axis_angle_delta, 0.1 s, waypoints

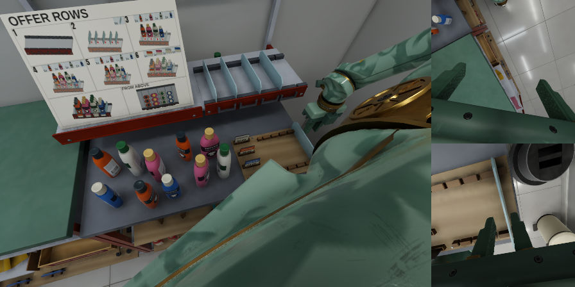R 185 -582 911, 0 -1 -100, -45 -89 1, 24. L 324 379 1350, 1 1 -100, -43 90 0, 110. Base. Head -41 56. Camera 91 -46 1455, 42 -36 -83, -66 -75 0

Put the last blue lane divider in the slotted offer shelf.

right position: -1.1 0.2 -2.0; rotation: -0.24 -0.34 0.91 0.1
left position: 0.1 -0.1 0.0
base: 0.0 0.0 0.0
head: 0.2 -0.2
